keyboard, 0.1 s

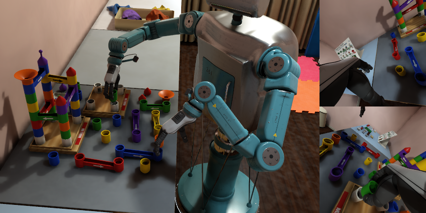R -178 813 1264, 1 100 0, -32 0 -95, 31, tips 15 22 124, 21 68 126, 4 68 125. L 71 746 853, 0 100 0, 86 0 51, 96, tips 15 12 123, 21 -106 124, 4 -106 125. Base. Camera 1663, 2 57 82, 100 -4 0

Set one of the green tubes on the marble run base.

R> d2 f2 k1 q1 l1 x15
